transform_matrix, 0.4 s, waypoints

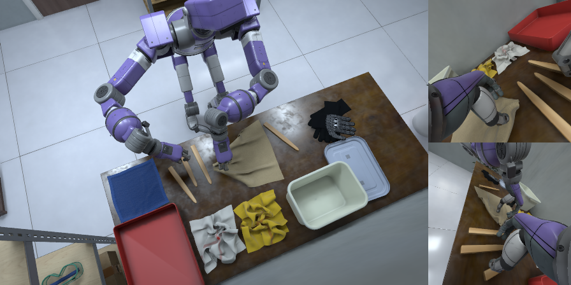R 559 -270 102, 1 2 -100, 42 91 2, 55, tips 15 12 124, 23 82 125, 7 83 125, -10 40 66. L 625 -100 72, 0 0 -100, -100 2 0, 42, tips 15 -19 124, 24 -75 125, 6 -75 126, -10 -40 66. Base. Camera 943 -234 1200, -33 11 -94, 33 94 0
right matrix: -0.906 0.423 0.006 0.559 0.423 0.906 0.017 -0.270 0.002 0.018 -1.000 0.102; gripper: 0.055; thumb: 0.015 0.012 0.124; index: 0.023 0.082 0.125; middle: 0.007 0.083 0.125; ring: -0.010 0.040 0.066
left matrix: -0.016 -1.000 -0.003 0.625 -1.000 0.016 -0.001 -0.100 0.001 0.003 -1.000 0.072; gripper: 0.042; thumb: 0.015 -0.019 0.124; index: 0.024 -0.075 0.125; middle: 0.006 -0.075 0.126; ring: -0.010 -0.040 0.066
base: 0.000 0.000 0.000

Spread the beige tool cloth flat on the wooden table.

right matrix: -0.830 0.558 0.012 0.593 0.558 0.829 0.016 -0.214 -0.001 0.020 -1.000 0.102; gripper: 0.053; thumb: 0.015 0.013 0.124; index: 0.023 0.081 0.125; middle: 0.006 0.081 0.125; ring: -0.010 0.041 0.066
left matrix: -0.386 -0.923 0.004 0.577 -0.923 0.386 0.001 -0.024 -0.002 -0.003 -1.000 0.088; gripper: 0.046; thumb: 0.015 -0.016 0.124; index: 0.024 -0.078 0.125; middle: 0.006 -0.077 0.126
